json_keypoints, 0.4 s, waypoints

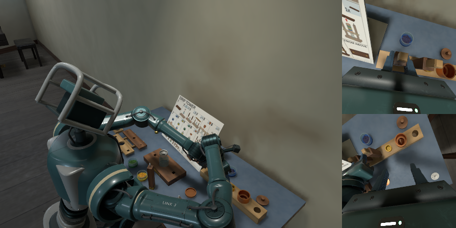R 468 -294 209, 32 -9 -94, -27 -96 0, 60. L 579 -157 108, 64 -1 -76, -1 -100 0, 26. Base. Camera -98 -717 924, 51 69 -51, 80 -60 -3
{"right": {"points": [429.1, -283.4, 322.2, 478.4, -255.9, 209.1, 457.1, -332.6, 209.2]}, "left": {"points": [501.8, -156.1, 200.0, 578.9, -179.9, 108.3, 579.5, -134.3, 108.3]}, "base": [0.0, 0.0, 0.000]}

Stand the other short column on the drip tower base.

{"right": {"points": [429.0, -283.4, 322.2, 478.4, -255.9, 209.1, 457.1, -332.6, 209.2]}, "left": {"points": [501.0, -155.7, 215.0, 578.1, -167.3, 123.2, 578.4, -146.2, 123.2]}, "base": [-0.1, -0.1, 0.000]}
